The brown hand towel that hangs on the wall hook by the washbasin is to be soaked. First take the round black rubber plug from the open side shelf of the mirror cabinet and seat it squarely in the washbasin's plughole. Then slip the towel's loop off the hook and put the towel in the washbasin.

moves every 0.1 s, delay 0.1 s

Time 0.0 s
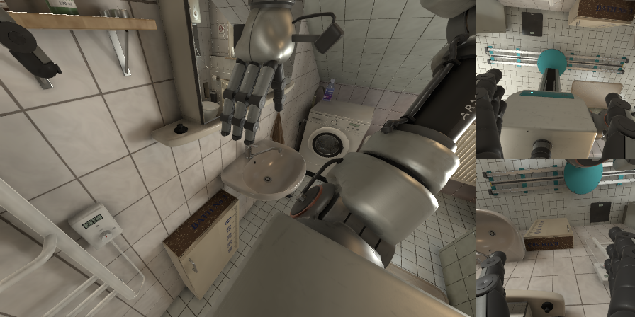C537 R511531321500600500440500420126t500425645i523574647m500574647r477574647e592493320 L446504274500600500560500580126t500576645i523426647m500426647r477426647e417476201 E447537

hold
B500498500
B500494500
B500489500
B500483500
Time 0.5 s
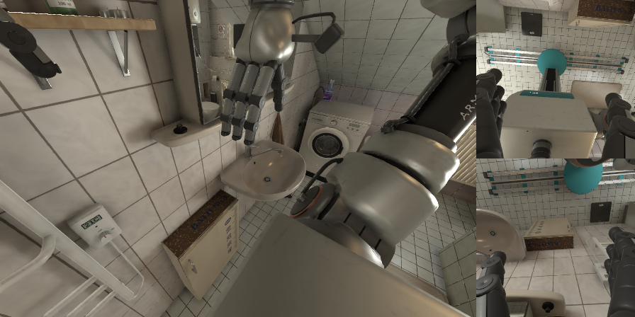C537 R511530322500600500440500420126t500425645i523574647m500574647r477574647e592493320 L446504274500600500560500580126t500576645i523426647m500426647r477426647e418476201 E447537

B500477500
B500471500
B500466500
B500461501
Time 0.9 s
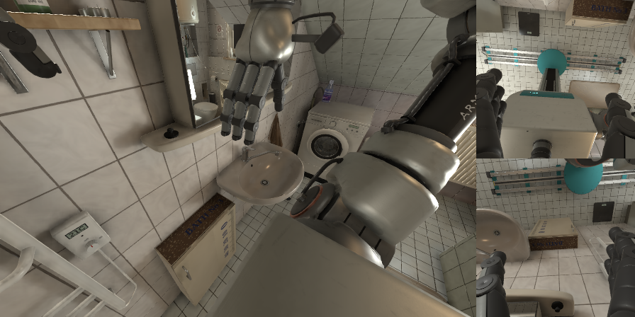C537 R511531322500600500440500420126t500425645i523574647m500574647r477574647e591493319 L446504274500600500560500580126t500576645i523426647m500426647r477426647e416476200 E447537

B500456501
B499452500
B499448500
B500444501
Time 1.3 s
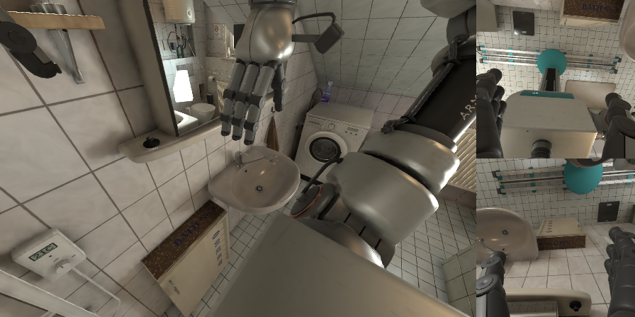C537 R511531322500600500440500420126t500425645i523574647m500574647r477574647e590493318 L446504274500600500560500580126t500576645i523426647m500426647r477426647e416476199 E447537

B500441501
B500438500
B500435500
B499432501
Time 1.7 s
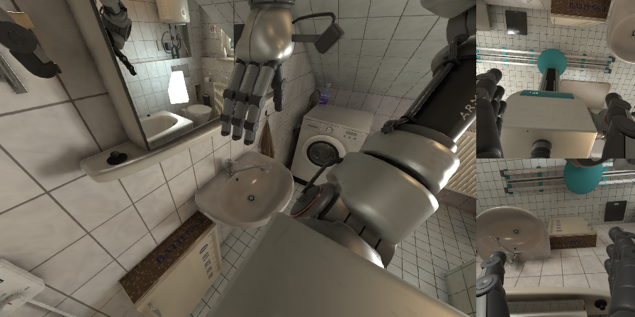C537 R511531322500600500440500420126t500425645i523574647m500574647r477574647e590493317 L446504274500600500560500580126t500576645i523426647m500426647r477426647e415476198 E447537

B499431501
B500430500
B499429500
B499428501
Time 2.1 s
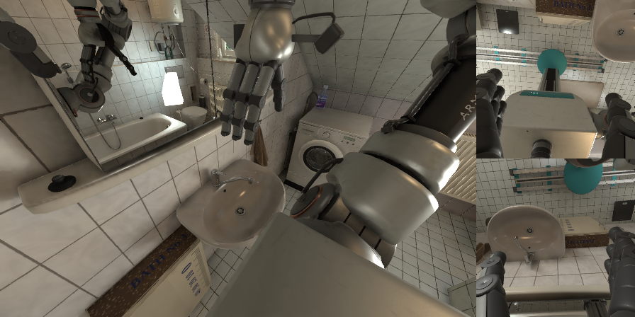C537 R511531322500600500440500420126t500425645i523574647m500574647r477574647e589493317 L446504274500600500560500580126t500576645i523426647m500426647r477426647e415476198 E447537

B500428501
B499428501
B499429500
B500431500
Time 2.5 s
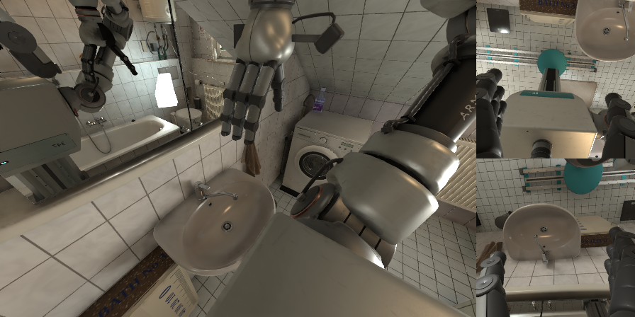C537 R511531322500600500440500420126t500425645i523574647m500574647r477574647e589493317 L446504274500600500560500580126t500576645i523426647m500426647r477426647e415475198 E447537

B499433501
B499435501
B500437500
B499440500
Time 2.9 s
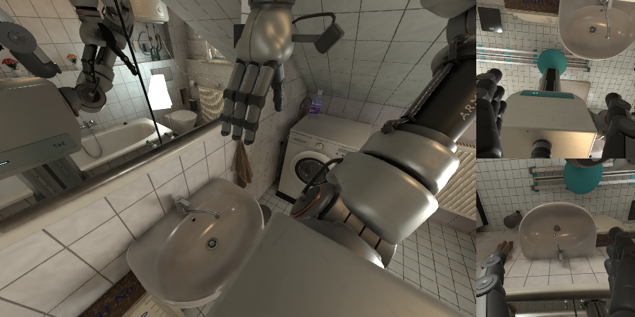C537 R511531322500600500440500420126t500425645i523574647m500574647r477574647e589493317 L446504274500600500560500580126t500576645i523426647m500426647r477426647e415476198 E447537

B499444501
B500448501
B499452500
B499457500
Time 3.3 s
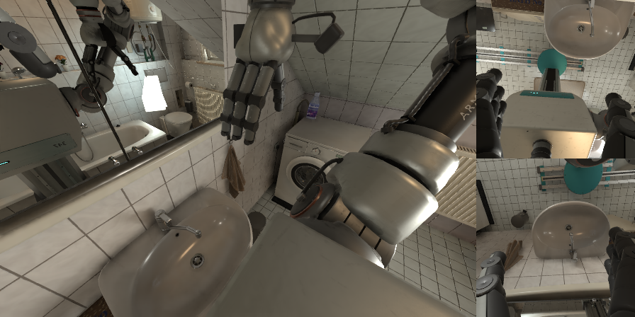C537 R511531321500600500440500420126t500425645i523574647m500574647r477574647e590493317 L446504274500600500560500580126t500576645i523426647m500426647r477426647e415475198 E447537

B500462500
B500467501
B499471501
B499477500
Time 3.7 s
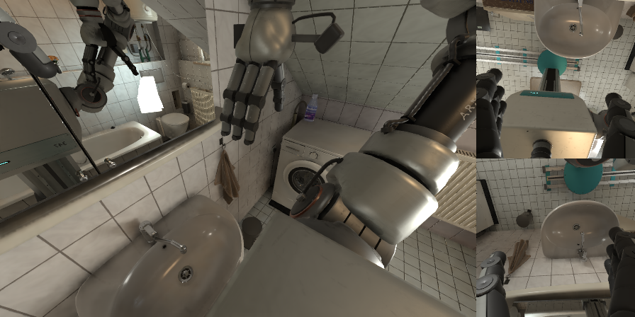C537 R511531321500600500440500420126t500425645i523574647m500574647r477574647e591493318 L446504274500600500560500580126t500576645i523426647m500426647r477426647e416475199 E447537

B500482500
B500488500
B500494500
hold
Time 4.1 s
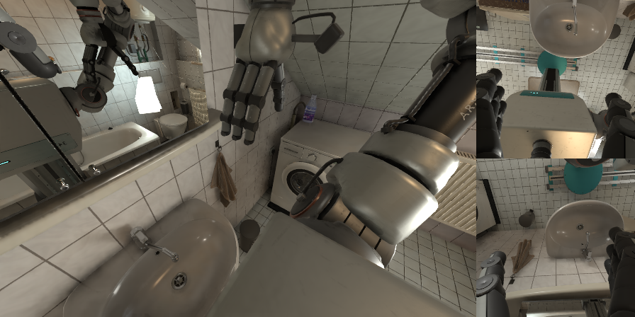C537 R511531321500600500440500420126t500425645i523574647m500574647r477574647e591493319 L446504274500600500560500580126t500576645i523426647m500426647r477426647e417475200 E447537

hold
hold
hold
hold
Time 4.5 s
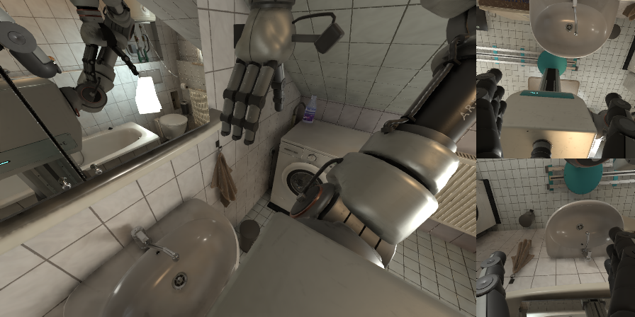C537 R511530322500600500440500420126t500425645i523574647m500574647r477574647e592493320 L446504274500600500560500580126t500576645i523426647m500426647r477426647e418476201 E447537

hold
hold
hold
hold
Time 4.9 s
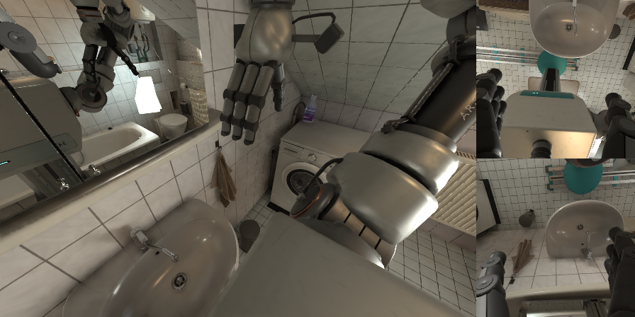C537 R511531322500600500440500420126t500425645i523574647m500574647r477574647e592493320 L446504274500600500560500580126t500576645i523426647m500426647r477426647e417475201 E447537

R500501499 L500501499
R500506500e500506500 L500506500e500506500
R500513501e500513500 L500513501e500513500
R500519501e500519500 L500519501e500519500
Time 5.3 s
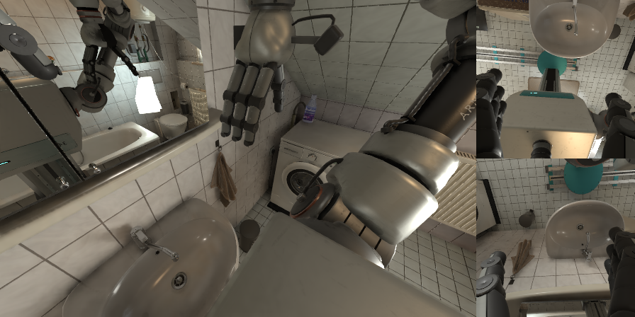C537 R511531321500600500440500420126t500425645i523574647m500574647r477574647e592492320 L446505274500600500560500580126t500576645i523426647m500426647r477426647e417475201 E447537

R500523501e501521501 L500523501e499521500
R500524500e501522501 L500524500e498521500
R500523499e501521501 L500523499e498520499
R500519499e500519500 L500519499e500520500
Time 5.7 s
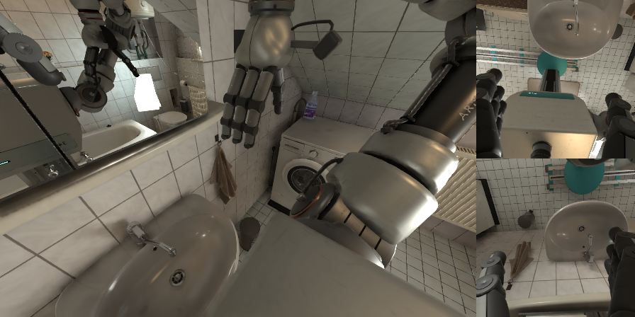C537 R511532322500600500440500420126t500425645i523574647m500574647r477574647e592493320 L447506274500600500560500580126t500576645i523426647m500426647r477426647e417475201 E447537

R500518500e500519499 L500518500e501520500
R500521500e500520500 L500521501e500520500
R500520500e500520500 L500520501e500520500
R500518501e500520500 L500518500e501520500
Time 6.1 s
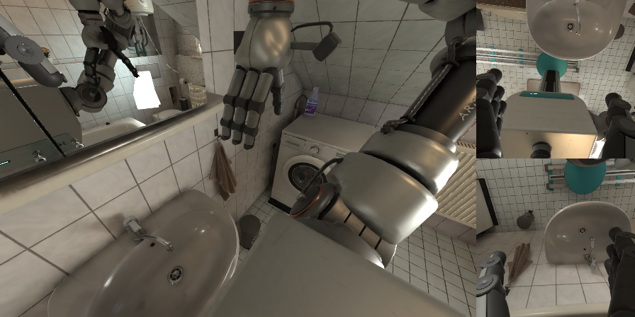C537 R511533321500600500440500420126t500425645i523574647m500574647r477574647e592493321 L446506274500600500560500580126t500576645i523426647m500426647r477426647e417475201 E447537

R500519500e500520500 L500519500e500520500
R500521500e500520500 L500521500e500520500
R500521500e500520500 L500521500e500520500
R500519500e500520500 L500519500e500520500
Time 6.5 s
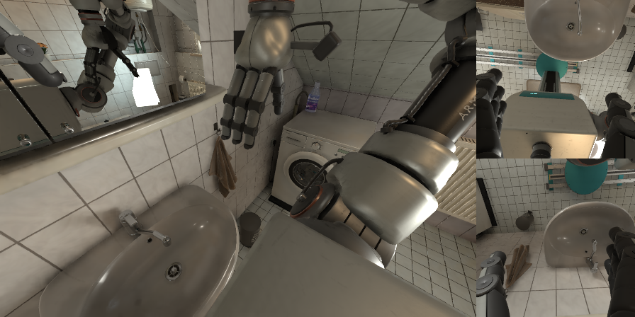C537 R511533322500600500440500420126t500425645i523574647m500574647r477574647e592493321 L447506274500600500560500580126t500576645i523426647m500426647r477426647e417475201 E447537

R500517500e500519499 L500517500e501520500
R500514500e499518498 L500514500e503519501
R500508500e499512499 L500508500e502512501
hold
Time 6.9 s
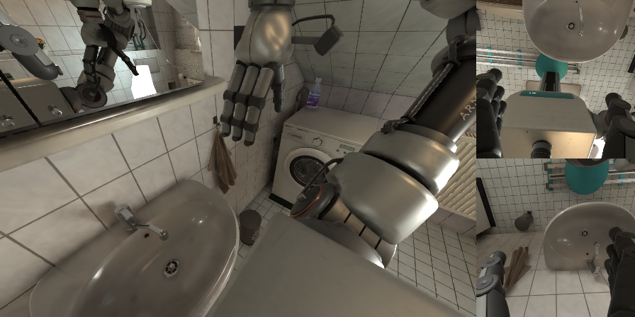C537 R511531322500600500440500420126t500425645i523574647m500574647r477574647e592492320 L446504274500600500560500580126t500576645i523426647m500426647r477426647e417475201 E447537

hold
hold
hold
E501500
E514499
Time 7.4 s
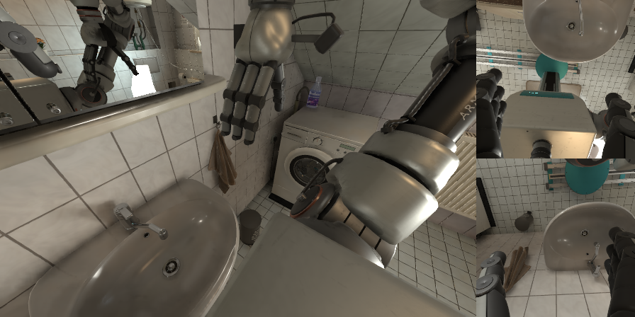C537 R511531322500600500440500420126t500425645i523574647m500574647r477574647e592493320 L446504274500600500560500580126t500576645i523426647m500426647r477426647e417476201 E447537

E541497
E574495
E605493
E627491
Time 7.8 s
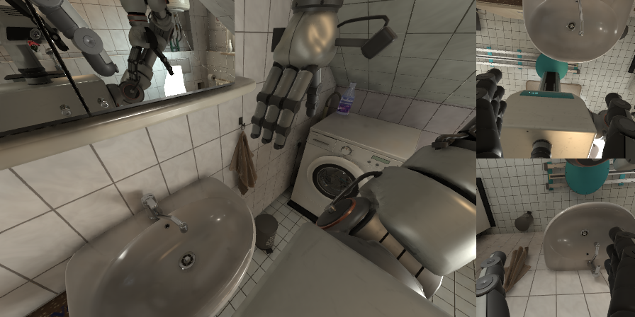C536 R530531317500600500425500434126t500425645i523574647m500574647r477574647e609493300 L457505284500600500575500567126t500576645i523426647m500426647r477426647e414476218 E458536

E636490
E630491
E612492
E582494
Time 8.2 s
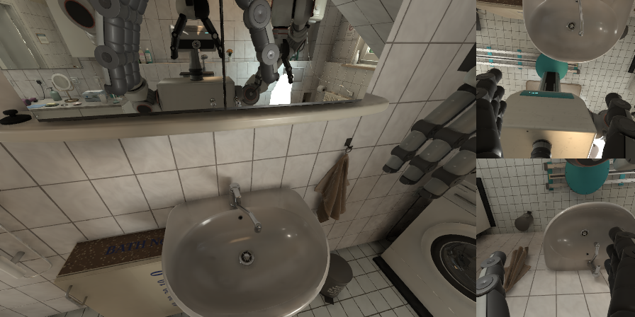C534 R574532286500600500401500485126t500425645i523574647m500574647r477574647e631494228 L495506297500600500599500515126t500576645i523426647m500426647r477426647e423477266 E491534

hold
hold
hold
hold
